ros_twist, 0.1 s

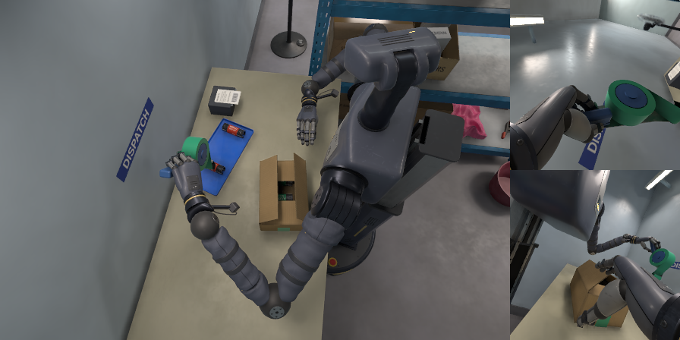R 206 -114 148, -33 69 -64, 1 68 73, 96, tips 15 -12 123, 21 106 124, 4 106 126, -13 106 122, -28 105 102. L 524 256 396, 78 -28 -56, -19 74 -64, 16, tips 14 -30 124, 20 -61 125, 4 -62 125, -13 -56 121, -28 -59 109. Base. Camera 132 497 1164, 21 -36 -91, -92 -38 -7

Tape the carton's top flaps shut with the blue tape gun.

right_twist: {linear: {x: 0.000, y: 0.000, z: 0.000}, angular: {x: 0.00, y: 0.00, z: 0.00}}
right_gripper: {position: 0.096}
right_thumb: {thumb_x: 0.000, thumb_y: 0.000, thumb_z: 0.000}
right_index: {index_x: 0.000, index_y: 0.000, index_z: 0.000}
right_middle: {middle_x: 0.000, middle_y: 0.000, middle_z: 0.000}
right_ring: {ring_x: 0.000, ring_y: 0.000, ring_z: 0.000}
right_little: {little_x: 0.000, little_y: 0.000, little_z: 0.000}
left_twist: {linear: {x: 0.000, y: 0.000, z: 0.000}, angular: {x: 0.00, y: 0.00, z: 0.00}}
left_gripper: {position: 0.001}
left_thumb: {thumb_x: 0.000, thumb_y: 0.000, thumb_z: 0.000}
left_index: {index_x: 0.000, index_y: 0.000, index_z: 0.000}
left_middle: {middle_x: 0.000, middle_y: 0.000, middle_z: 0.000}
left_ring: {ring_x: 0.000, ring_y: 0.000, ring_z: 0.000}
left_little: {little_x: 0.000, little_y: 0.000, little_z: 0.000}
cmd_vel: {linear: {x: 0.000, y: 0.000}, angular: {z: 0.00}}
